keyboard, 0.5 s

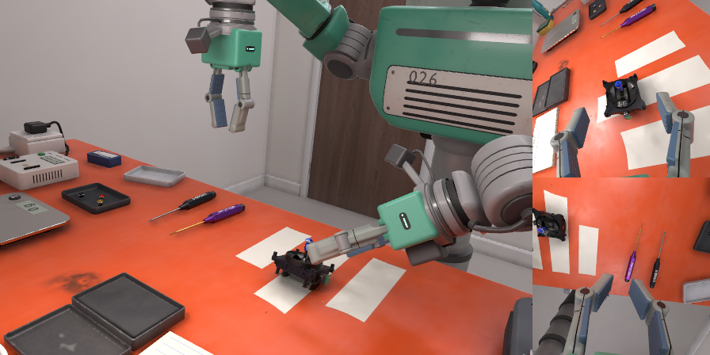R -48 129 628, 0 100 0, -77 0 64, 24. L 105 251 475, -72 60 36, 61 28 74, 84. Base. Camera 310, 2 32 95, 100 -7 0

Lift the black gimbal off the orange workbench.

L> a19 f24 w8 x4
